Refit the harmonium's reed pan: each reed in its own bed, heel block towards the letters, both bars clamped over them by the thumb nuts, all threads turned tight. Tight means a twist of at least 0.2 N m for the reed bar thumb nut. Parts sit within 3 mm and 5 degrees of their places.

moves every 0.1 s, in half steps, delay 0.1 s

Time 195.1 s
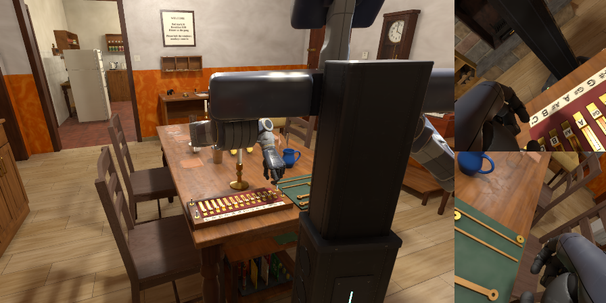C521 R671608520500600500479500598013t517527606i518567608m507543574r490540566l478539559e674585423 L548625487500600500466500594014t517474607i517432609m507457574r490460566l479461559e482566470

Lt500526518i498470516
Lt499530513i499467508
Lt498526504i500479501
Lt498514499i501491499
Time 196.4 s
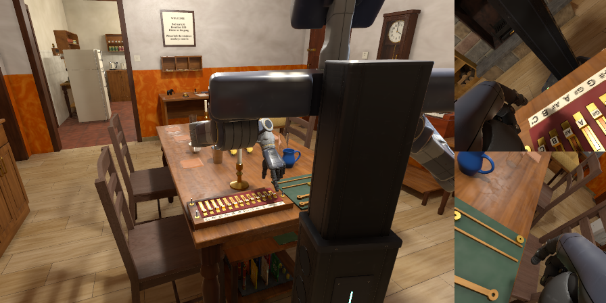C521 R671608520500600500479500598059t517499624i514601625m507543574r490540566l478539559e674585423 L548625487500600500466500594071t515512623i516396624m507457574r490460566l479461559e482566470

Rt498494499
Rt497497500
hold
R497504495500496500500t499505501i500494502 L501500497500494500500t500499500i499500500
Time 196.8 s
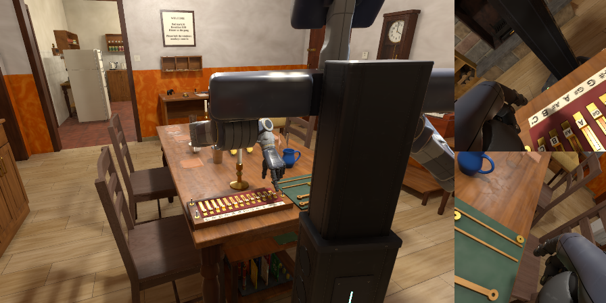C521 R671608520500600500479500598072t515488623i515605624m507543574r490540566l478539559e674585423 L548625487500600500466500594071t515512623i516396624m507457574r490460566l479461559e482566470

R498516488500488500500 L507500496500482500500
R497536479500476500500t500511501i500488501 L515500494500464500500t500496501i500501500
R495558466500462500500t500513500i500488500e491516480 L523500492500444500500t500491503i500506502m500500499r500500499e468514479
R495572462502456499500t500512500i500490499 L528500489500428500500t500494501i500502501m499500500r499500500e457516471
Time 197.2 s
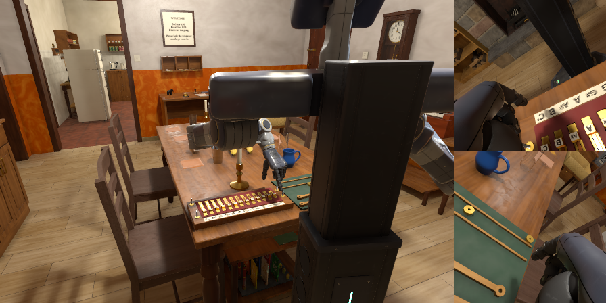C521 R671617515500600500461500592054t515499625i515593626m507543574r490540566l478539559e672588420 L552626486499600500442500581066t515508624i515398625m507457574r490460566l479461559e478569467

R497574465502460499500t500511500i500489500 L530500488502420499500t500497501i500505501r499500500e453522465
R497570474500472500500t500513500i500487500 L533502489501416497500t500496501i500507502m500500499r500500499e456522463
R497560486500484500500t500513500i500487500 L534502490499416498500t500500499i500499500m500499500r501500500e463516466
R499546494t500511500i500488500 L534502490500416500500t500491499i500504498e469508474
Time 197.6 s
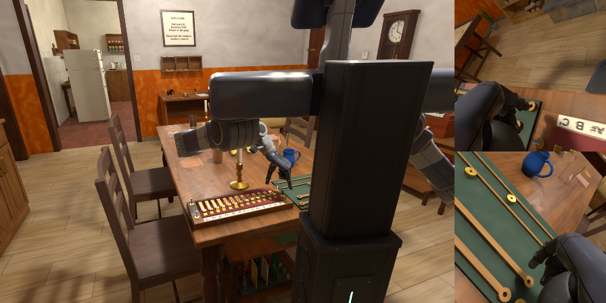C521 R671632510500600501441499581031t515514624i515578625m507543574r490540566l478539559e669592417 L559626484499600499405499531056t515503625i515405627m506457573r490460565l479461559e468572459

R498532497t500508500i500495500 L533502489502418499500i500505499m500500501r500500501e480514477
R499518498499500498500t500501500i500496500 L532500487502420499500t500490500i500508499e499552466
Rt500502500 L532500487502420499500t500495500i500508500e522578462
Ri500496499 L533502489500418500500t500495500i500508500e537572472
